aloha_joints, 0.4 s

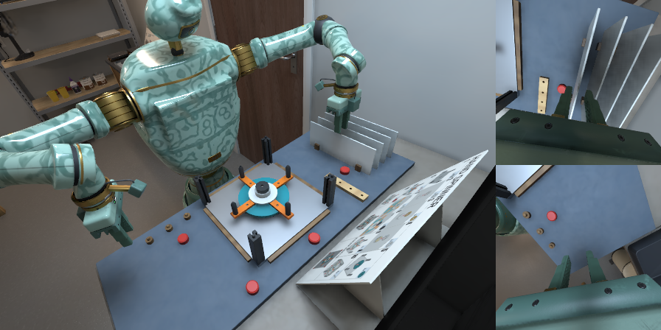R joints 129 76 -108 117 -119 117 -68, 422 -373 999, 0 1 -100, 94 -35 0, 30. L joints 124 63 -114 108 -112 100 11, 477 335 955, 1 -1 -100, 1 100 -1, 24. Torso joints 258. Base. Camera 893 -313 1452, -65 40 -65, 62 78 -13
[2.167, 1.107, -1.988, 1.893, -1.963, 1.752, 0.192, 0.22, 2.250, 1.322, -1.884, 2.037, -2.073, 2.035, -1.193, 0.27, 0.258, 0.000, 0.000, 0.000]

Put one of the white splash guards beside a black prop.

[2.157, 1.103, -1.989, 1.889, -1.966, 1.744, 0.196, 0.22, 2.250, 1.321, -1.884, 2.036, -2.073, 2.035, -1.193, 0.27, 0.258, 0.000, 0.000, 0.000]
